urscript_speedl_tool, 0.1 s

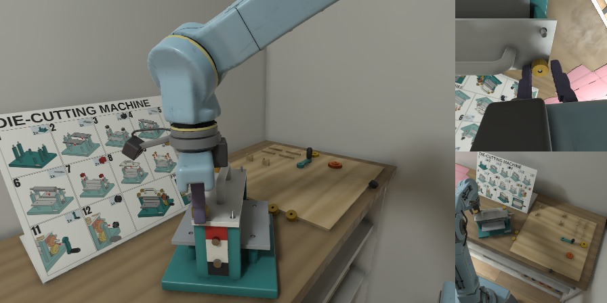R -47 193 342, 0 100 -1, 10 -1 -100, 29. Base. Camera 336, -1 32 95, 100 3 0

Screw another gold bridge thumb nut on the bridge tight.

speedl(in_tool([-0.020, -0.006, -0.002, 0.00, -0.01, -1.38]), a=5)
rq_move(122)
set_base([0.000, 0.000, 0.00])
